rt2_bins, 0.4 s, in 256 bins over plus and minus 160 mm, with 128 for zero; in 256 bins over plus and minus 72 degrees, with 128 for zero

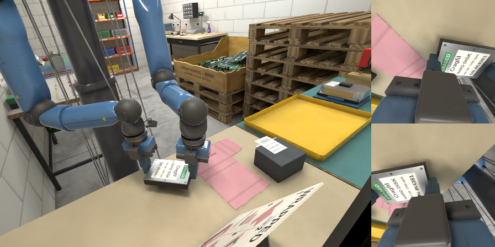R 324 -39 54, 5 3 -100, -83 -56 -6, 0. L 459 53 59, -5 -5 -100, -82 -56 7, 0. Base. Camera 806 -232 504, -68 54 -50, 66 75 -9

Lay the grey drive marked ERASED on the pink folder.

0 141 169 128 129 128 160 255 114 196 129 128 129 161 255 128 128 128
